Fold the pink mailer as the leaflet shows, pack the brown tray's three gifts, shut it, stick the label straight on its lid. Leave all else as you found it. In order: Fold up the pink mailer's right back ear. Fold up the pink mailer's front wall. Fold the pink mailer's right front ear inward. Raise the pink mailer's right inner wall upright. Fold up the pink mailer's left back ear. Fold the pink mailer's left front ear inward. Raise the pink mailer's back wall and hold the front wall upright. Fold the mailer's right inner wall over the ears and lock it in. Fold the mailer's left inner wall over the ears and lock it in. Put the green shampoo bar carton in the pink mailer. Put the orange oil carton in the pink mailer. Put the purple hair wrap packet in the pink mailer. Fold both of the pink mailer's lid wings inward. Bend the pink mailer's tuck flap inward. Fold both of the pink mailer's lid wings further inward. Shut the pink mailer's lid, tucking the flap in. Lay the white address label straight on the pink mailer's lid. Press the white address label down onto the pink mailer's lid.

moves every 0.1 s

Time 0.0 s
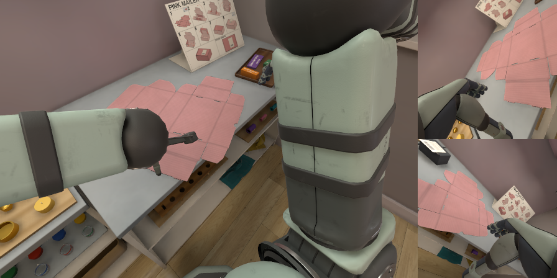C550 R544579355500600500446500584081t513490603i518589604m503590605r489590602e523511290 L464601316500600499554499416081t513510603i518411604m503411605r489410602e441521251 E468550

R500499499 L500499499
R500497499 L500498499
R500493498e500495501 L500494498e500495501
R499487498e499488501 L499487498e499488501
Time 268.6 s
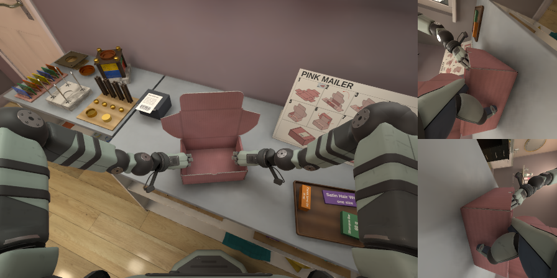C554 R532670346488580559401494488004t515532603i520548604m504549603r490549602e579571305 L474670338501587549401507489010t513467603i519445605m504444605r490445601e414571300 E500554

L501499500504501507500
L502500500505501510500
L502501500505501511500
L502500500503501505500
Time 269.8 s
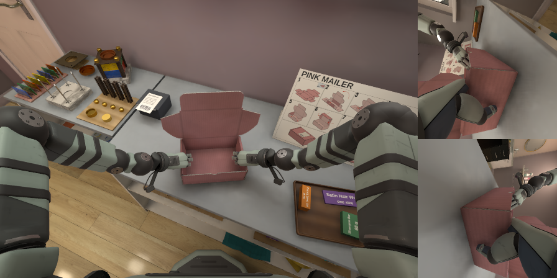C554 R532670346488580559401494488004t515532603i520548604m504549603r490549602e580571305 L474670338501587549401507489009t513467602i519446605m504445605r490445601e415570300 E500554

hold
Lt506473485
L500502500503501498500
L500505500505501498500
L500507500506502498500
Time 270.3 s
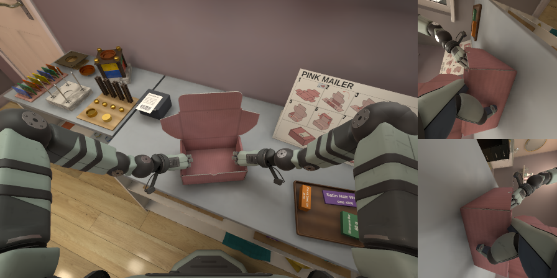C554 R532670346488580559401494488004t515532603i520547604m504549603r490549602e580571305 L474672339501585552401507489009t514467602i519446605m504445605r490445601e415572300 E500554

L500507499507502498500
L500509499508501499500i498513495r500503499
L500512498508501500500t504474485
L500515498509502500500t502474486i499515494m500508496r499502500
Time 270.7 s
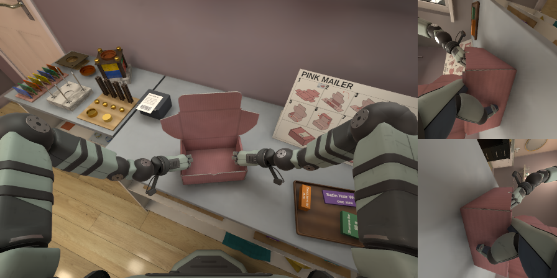C554 R532670347489580560401495488004t515532603i520547604m504549603r490549602e579571306 L474672340501581558401509489008t516468603i518448604m504447605r490446601e415575301 E500554

L500517498510503500500
L499518497510503501500m500507497r500502500
L499518497511502502500r500502500
L499517497r500502500
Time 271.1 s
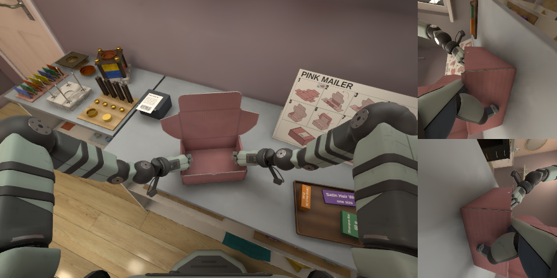C554 R532670347489580559401495488004t515532603i520547604m504549603r490549602e579571306 L474671340500579562401509488005t517469603i519452603m504450603r490448601e414576301 E500554

Li498511495r500502500
L499517496509504501500r500502500
Lr500502499
Lr500503499
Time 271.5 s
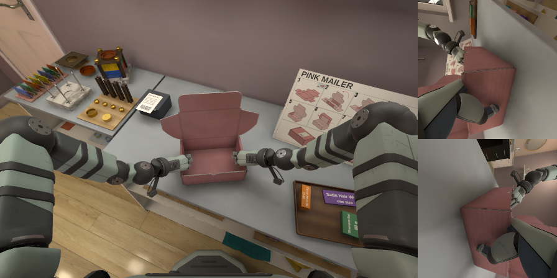C554 R532670347489580559401495488004t515532603i520547604m504549603r490549602e579571306 L474671340500578562401509488005t517469603i518452603m504451603r490449601e414576301 E500554

hold
hold
L499517496510504501500
L499517496512504501500
L499518495513504502500
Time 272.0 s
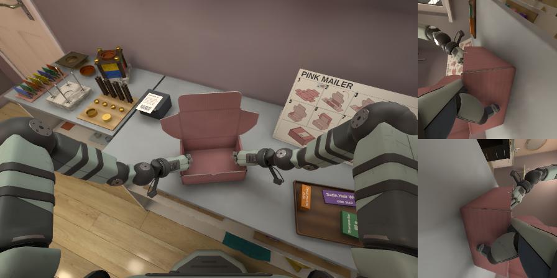C554 R532670347489580559401495488004t515532603i520547604m504549603r490549602e579571306 L474671340500576565401509489005t518469603i518453603m504451603r490450601e414577300 E500554

L499518495513504502500
hold
L499517495
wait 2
R503511498t501514494i498493497m500498499r500498499 L499515495t499485494i500505498m500502499r500501500
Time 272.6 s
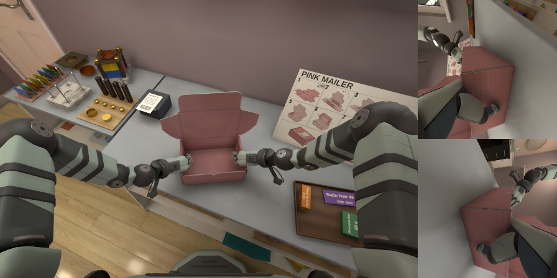C554 R532670346489580559401495488004t515532603i520547604m504549603r490549602e579571305 L474671340499575567401509489005t518469603i518452603m504451603r490450601e414578300 E500554

R503509498t500499500i500499500m500499500r500499500 L499513495t501500500i500500501m500501500r500500501
R503505498i500501500m500501500r500501500 L499509495t500501500i500499500m500499500r500499500
R503501498 L499504494
R503497498t500500499i500501500m500501500r500501500 L499501494t498500500i500499500m500498500r500498499
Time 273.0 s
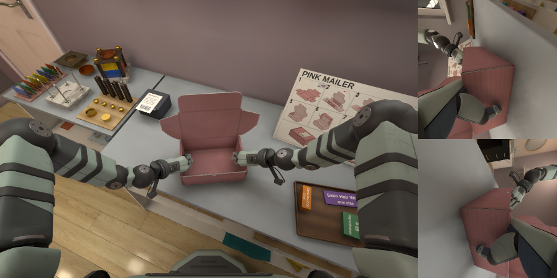C555 R532669345489580559401495488008t515530603i520550605m504550603r490550602e579569304 L475669338500573569401509491009t520472604i518451603m504450603r490449601e414577298 E500554

R502493497t500499500m500501500r500502500 L499498494i500498500m500498500r500498500
R502485496t500495500i501504500m500505500r500505500 L499492493t498504499i500495500m500495500r500495500
R501478496t499490501i500510500m500511501r500512500 L499485494t495511500i500489501m500490501r500491501
R500471495t499488501i499514500m500514501 L499475494t495512500i500487501m500490501r500491501
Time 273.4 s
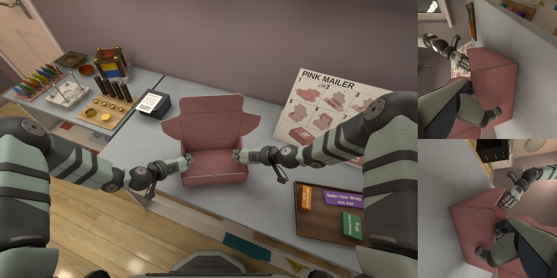C555 R532662343488580559401495487021t514524603i520556605m504558604r490558602e580564302 L474664337501570572401508493022t517478604i518444604m504443604r490442602e412575297 E500554

R500468493499500501500t498491501i498509500m500508501 L499469493t495509501i500490501m500493501r500493501
R502469493496501501500i498504500m500502501 L499468493498499499500t497504501i500496501m500497501
R503472494493503502500 L499471493495497498500e491472491
R505476496490506502500t500499501 L498476494491496496500
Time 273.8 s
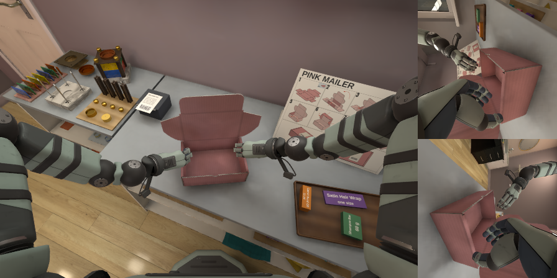C555 R533650341488584554401492491033t513517604i518563605m504563605r490563602e582551299 L474651334500573568401510490034t513484605i518437605m504438605r489437602e408563294 E500554

R505479497486508503500 L497479495487495495500
R505480497485508504500 L496481496485494495500
R506481497484508504500 L496483496484493495500
R507482497484508503500 L496483496484492494500m500499500
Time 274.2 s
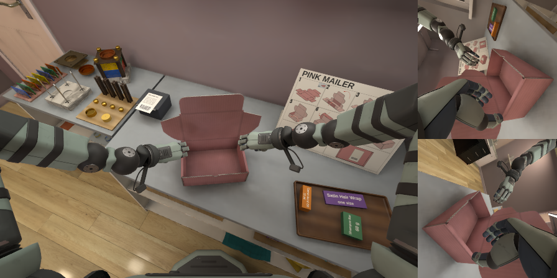C555 R536641339490593535401487505034t513516605i518563605m504562605r490563602e583542294 L472644332501586551404515478034t513484605i518437605m504438605r489437602e407551290 E500554

R506481497485508503500 L496483495484492494500
R506482497486508504500 L495483495484493494500
R506484498487508503500 L493483495484493494500
R504488498489506502500 L487485493486493495500
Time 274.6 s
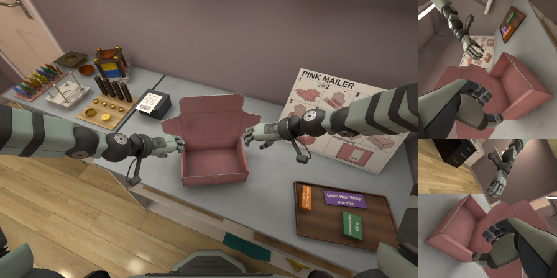C555 R539634338489598516403486520034t513516605i518563605m504562605r490563602e585537290 L470637330505595530408516464035t513484605i518437605m504437605r489437602e406542284 E500554

R502492498493504502500 L480487490488494497500
R501496498 L468489485492494498500
R500498499499500500500 L458490482495494500500
L452491479496495501500
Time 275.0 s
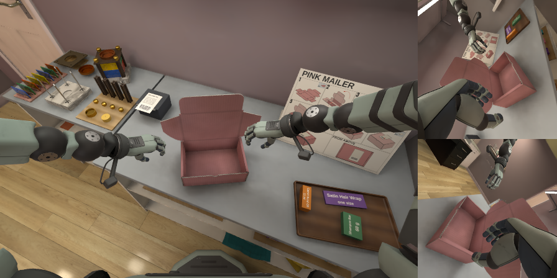C555 R539633338488599512404485523034t513516605i518563605m504562605r490563602e586536289 L455632323505598520412514454035t513484605i518437605m504437605r489437602e397537272 E500554

L450492478497495502500
L450492478497495502500
L452492478496495502500e489491460
L451492478496495502500e504480470
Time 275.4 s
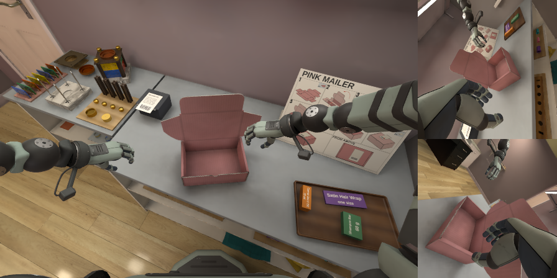C555 R539633338488599512404486522034t513516605i518563605m504562605r490563602e586536290 L435629314503599515416510447035t513484605i518437605m504437605r489437602e389534253 E500554

L450492478497495502500e516472482
L450492479497495502500e521471492
L451492479497495502500e521476499
L452493479497495502500e519482504
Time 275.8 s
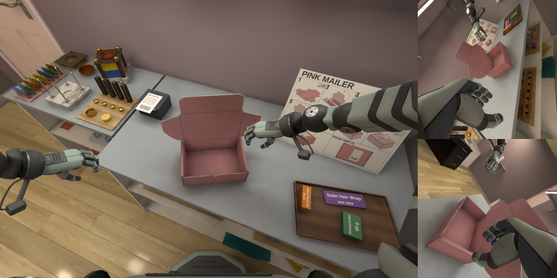C555 R539633338488599512404485523034t513516605i518563605m504562605r490563602e586536290 L413626305499599511420506441035t513484605i518437605m504437605r489437602e397523247 E500554

L457493480497496502500e516488509
L467495485498497501500e511493511
L479496490499498501500e507498510
R501500499 L490498494499499501500e504499507
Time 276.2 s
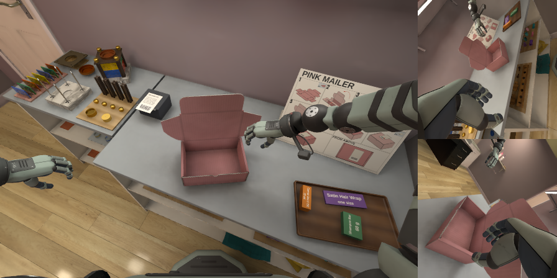C555 R539633338488599512404486522034t513516605i518563605m504562605r490563602e586536290 L401624299497600508422503437035t513484605i518437605m504437605r489437602e402519250 E500554

hold
hold
L501500499
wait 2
R501499498
L501499498
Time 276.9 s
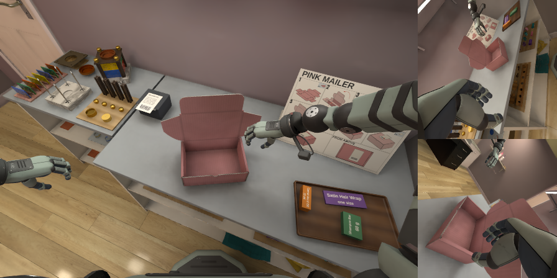C555 R539633338488599512404486523034t513516605i518563605m504562605r490563602e586536289 L401624299497600508422503437035t513484605i518437605m504437605r489437602e402519251 E500554

R502499498
hold
hold
hold
R506501495t500496500i500503501m500504500r500503500
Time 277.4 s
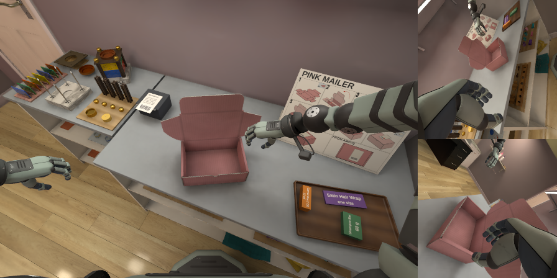C555 R540633337488599512404486523034t513516605i518563605m504562605r490563602e586536289 L401624299497600508422503437035t513484605i518437605m504437605r489437602e402519251 E500554

R514503489500501500500t500493500i500507501m500507500r500507500
R526506481499501499500t500490500i500509500m500510500r500510500
R536509475498501498500t500488500i500511500m500511500r500511500
R541511471498501498500t500488500i500511500m500511500r500511500
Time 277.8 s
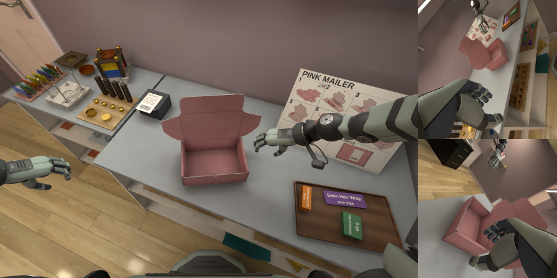C555 R550635331490599510404487524052t513507605i518572605m504572605r490573602e591535285 L401624299497600508422503437035t513484605i518437605m504437605r489437602e402519251 E500554

R543511469498502498500t500488500i500511500m500511500r500511500
R544511469498502498500t500491500i500508500m500509500r500509500
R544511469498501498500r500505500
R544512468498501498500
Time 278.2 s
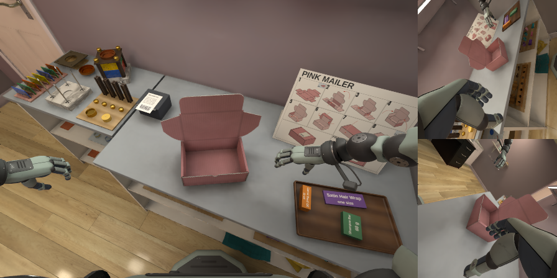C555 R568641318492599508404490527077t513495605i518584606m504584605r490584602e600535278 L401624299497600508422503437035t513484605i518437605m504437605r489437602e402519251 E500554

R543512468498502498500e519505483
R543512469497502498500e518506483
R544511469497501498500e515507486
R544511469498501498500
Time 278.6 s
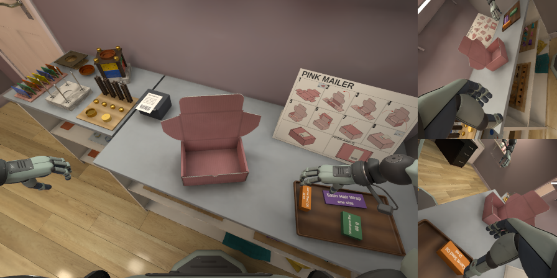C555 R587646305495600505405493529077t513494605i518584606m504584605r490584602e607538271 L401624299497600508422503437035t513484605i518437605m504437605r489437602e402519251 E500554

R543511470498502498500
R543512469498502498500 L500500499
R543512469498501498500
R541511471498501498500
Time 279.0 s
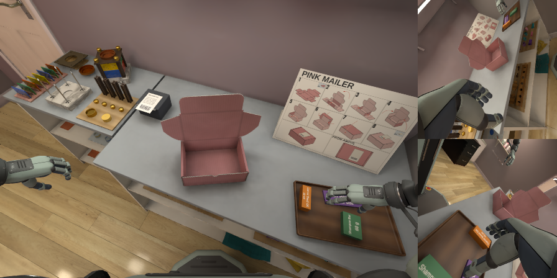C555 R606651293497600503405497532077t513494605i518584606m504584605r490584602e613542266 L401624299497600508422503437035t513484605i518437605m504437605r489437602e402519251 E500554

R538510473498502498500
R529507479
R519504486499501498500
R508502493
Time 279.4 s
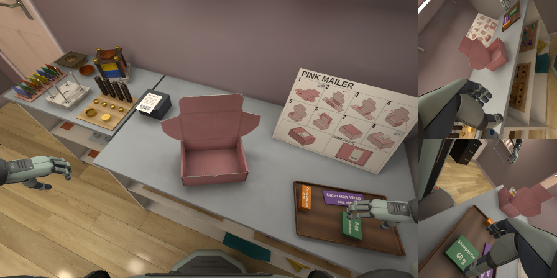C555 R618654284499600501406499533077t513494605i518584606m504584605r490584602e617547262 L400624299497600508422503437035t513484605i518437605m504437605r489437602e402519252 E500554

hold
hold
hold
R500499499
hold
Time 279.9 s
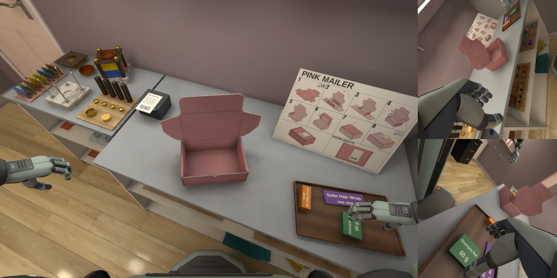C555 R619655283500600500406500534077t513494605i518584606m504584605r490584602e617547262 L400624299497600508422503437035t513484605i518437605m504437605r489437602e402519251 E500554

R500502499t500502500i500498500m500497500r500497500
R499508500t500503501i500499500m500499500
R499516499t500515502i499493501m500496500
R500522499t500501500i500499500m500498500
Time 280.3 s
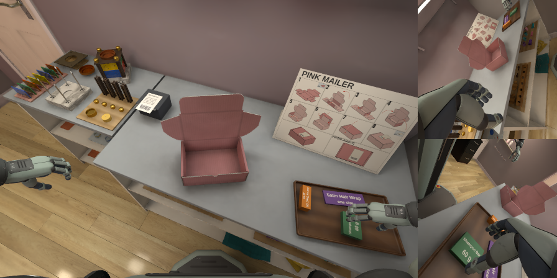C555 R619659283500600500406500534066t513502606i518580606m504582605r490582602e619550262 L401624299497600508422503437035t513484605i518437605m504437605r489437602e402519251 E500554

R500525499t500505501i500497501
R499523499t500514500i500492501m500495500
R499520499t500496499i500501499m499500500
R499517499t500501500i499500500m500498500
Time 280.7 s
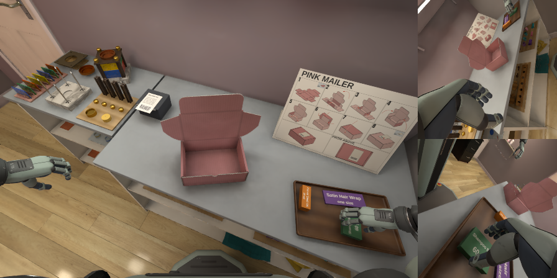C555 R619669284500600500406500533059t513506606i518577607m503579605r490582602e621558262 L400624299497600508422502437035t513484605i518437605m504437605r489437602e402519251 E500554

R500513499t500487498i500507499m500503500
R500509499t500496499i500501500m500501500
R499505499t500507500i500495500m500498500
R499502499t501518501i500489501m500494500
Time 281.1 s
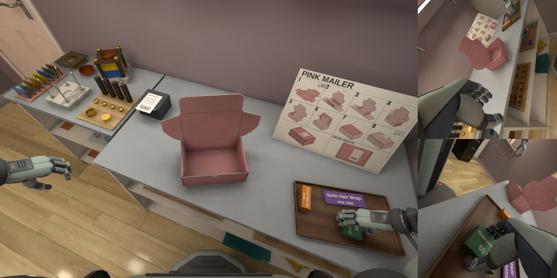C555 R619673284500600500406500534061t513504606i517577606m503579605r490582602e622562261 L400624299497600508422503437035t513484605i518437605m504437605r489437602e402519251 E500554

hold
Rt500490499i500506499m500503500
Rt499485498i500508498
Rt499483497i500509498m500505500
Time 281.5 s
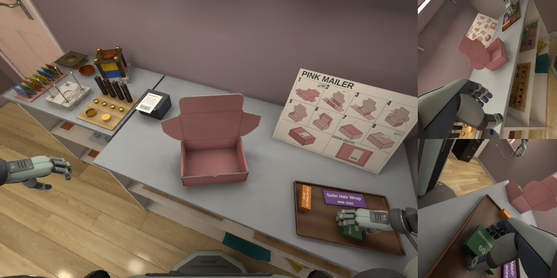C555 R619673284500600500406500534067t512500605i517580606m503580606r490582602e622563261 L400624299497600508422503437035t513484605i518437605m504437605r489437602e402519251 E500554

Rt500494498i500503499
R499499500
Rt500502500i500498500
R499499499
hold
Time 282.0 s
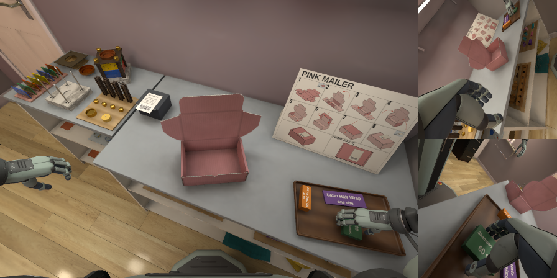C555 R618673284500600500406500534071t512497604i517581605m503581606r490582602e622562262 L400624299497600508422503437035t513484605i518437605m504437605r489437602e402519251 E500554

hold
Rt500503500i500497500m500499499r500499500
Rt500506500i500494500m500495499r500495500
Rt500506500i500494500m500495500
Rt500506500i500494500m500494500r500495500
Rt500506500i500494500m500495500r500495500
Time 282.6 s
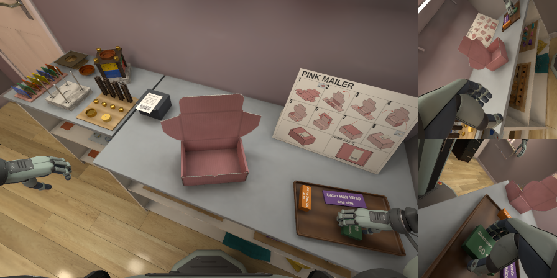C555 R618673284500600500406500534059t513503604i517575605m503576605r490577602e622562262 L400624299497600508422503437035t513484605i518437605m504437605r489437602e402519251 E500554

Rt500506500i500498500m500495500r500495500
Rt500505500i500500501m500495500r500495500
Rt500500501i500501500m500495500r500495500
Rt500504500i500496500m500499500r500499500
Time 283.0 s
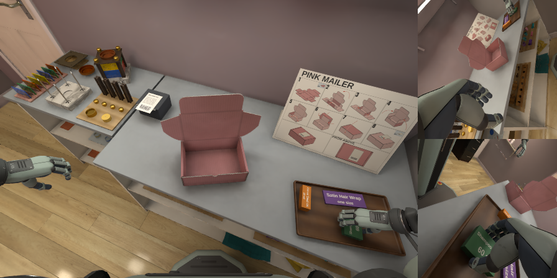C555 R618673284500600500406500534053t513506604i517573606m503572605r490572602e622562262 L400624299497600508422503437035t513484605i518437605m504437605r489437602e402519251 E500554

Rt500509500i500494500m500499500
Rt500511499i500494500
Rr500499500
Rm500498500
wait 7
R499497499
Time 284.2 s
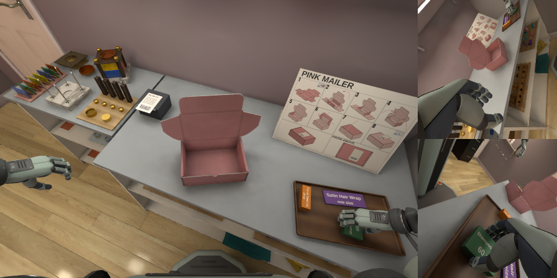C555 R618673284500600500406500534051t513508604i517571605m503572605r490572602e622562262 L400624299497600508422503437035t513484605i518437605m504437605r489437602e402519252 E500554

R499492499
R500485500e498487498
R500480500
R499475499
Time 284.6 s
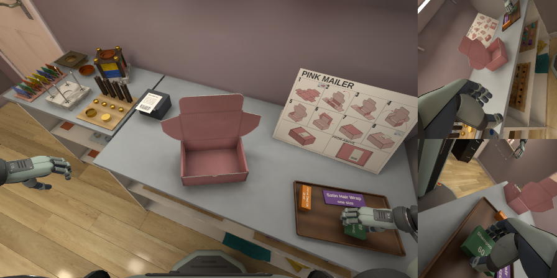C555 R618668284500600500406500534051t513508604i517571605m503572605r490572602e621558261 L400624299497600508422502437035t513484605i518437605m504437605r489437602e402519251 E500554

R499473499
R500477500
R500484500
R499492499
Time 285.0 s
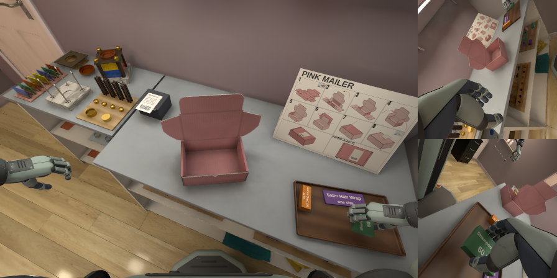C555 R619658284500600500406500534051t513508604i517571605m503572605r490572602e619550262 L401624299497600508422503437035t513484605i518437605m504437605r489437602e402519251 E500554

hold
R500499499
hold
R499498500
R495495503500502500500
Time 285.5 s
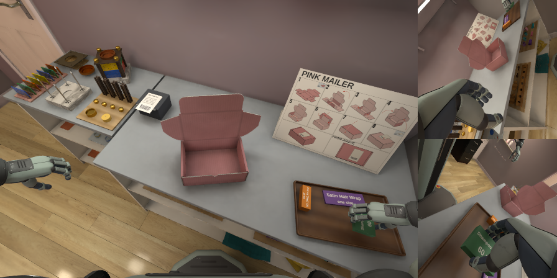C555 R618658284500600500406500534051t513508604i517571605m503572605r490572602e618549262 L400624299497600508422502437035t513484605i518437605m504437605r489437602e402519251 E500554

R490489508500504500500
R482482516500507500500
R475479523500510500500
R469481529501513500500
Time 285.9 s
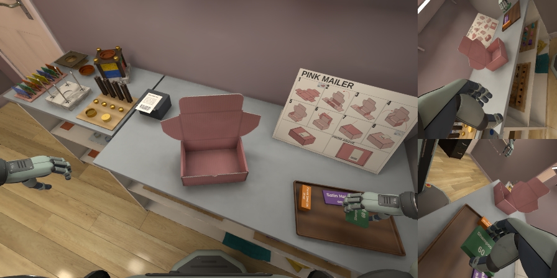C555 R611652290500600500410500543051t513508604i517571605m503572605r490572602e615542263 L400624299497600508422502437035t513484605i518437605m504437605r489437602e402519251 E500554

R466486533501514500500
R463492535500514500500
R462496536500514500500
R462499535500514500500
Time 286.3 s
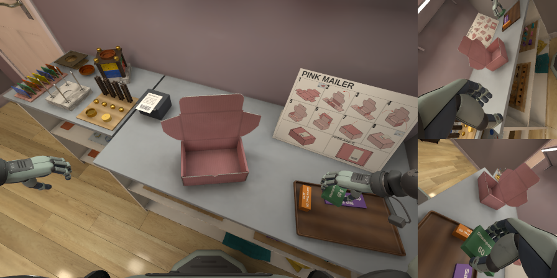C555 R596648305500600500421500561051t513508604i517571605m503572605r490572602e610537267 L401624299497600508422502437035t513484605i518437605m504437605r489437602e402519251 E500554

R462499535501515500500e492502514
R462499536501515500500e490503517
R462499536501514500500
R462499536501514500500
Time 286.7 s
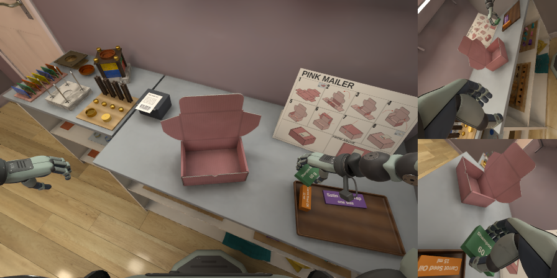C555 R580648321500600500436500576051t513508604i517571605m503572605r490572602e605538275 L401624299497600508422503437035t513484605i518437605m504437605r489437602e402519251 E500554

R462499536500514500500
R461498535500514501500
R460498533501514501500
R458499527501512500500
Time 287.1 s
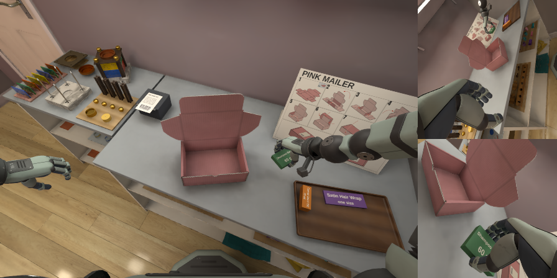C555 R563648336500600500453500588051t513508604i517571605m503572605r490572602e593538286 L401624299497600508422502437035t513484605i518437605m504437605r489437602e402519251 E500554

R455499519501509500500
R452498511501506500500
R449498504500505500500
R447499500500504500500
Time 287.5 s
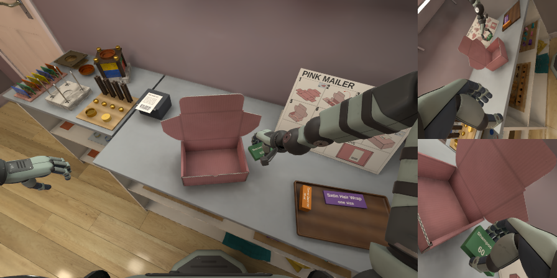C555 R542648341500600500462500593051t513508604i517571605m503572605r490572602e576538295 L401624298497600508422503437035t513484605i518437605m504437605r489437602e402519251 E500554

R447499499
R447499499500502501500
R448498500500503501500
R448499500501503500500e458506505
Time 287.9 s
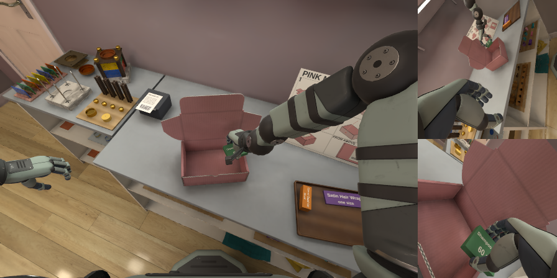C555 R520648341500600500466500594051t513508604i517571605m503572605r490572602e557538299 L401624298497600508422503437035t513484605i518437605m504437605r489437602e403519251 E500554

R449500499501503500500
R454504499500503501500
R462511499
R476521499500501500500
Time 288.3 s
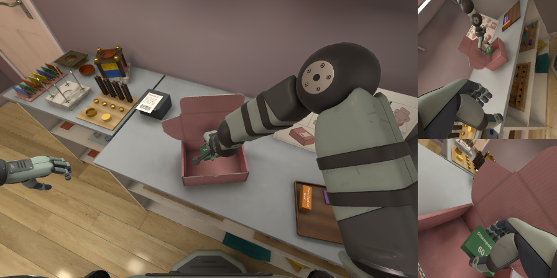C555 R500650341500600500470500595051t513508604i517571605m503572605r490572602e541543300 L401624299497600508422503437035t513484605i518437605m504437605r489437602e403519251 E500554

R488530499
R496535499
R500534499e498534510
R502528499e505530509
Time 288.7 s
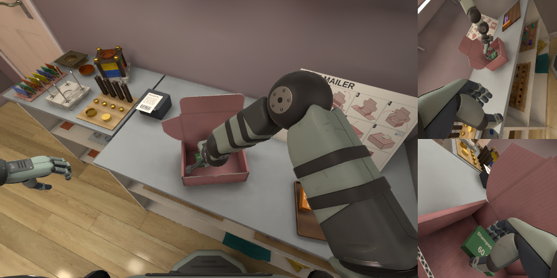C555 R496665341500600500470500595051t513508604i517571605m503572605r490572602e536556303 L401624299497600508422503437035t513484605i518437605m504437605r489437602e403519251 E500554

R502522499e504524506
R501514499e500516503
R501508499e499511502
R501504499500501500500
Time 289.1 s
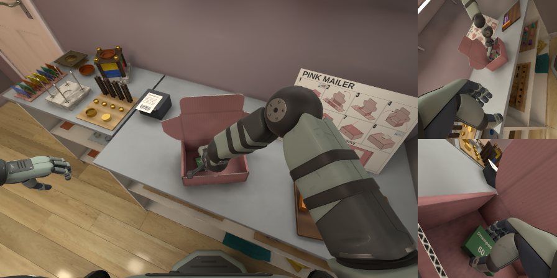C555 R496672341500600500470500595051t513508604i517571605m503572605r490572602e537564305 L401624298497600508422503437035t513484605i518437605m504437605r489437602e403519251 E500554

hold
hold
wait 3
R502498499
hold
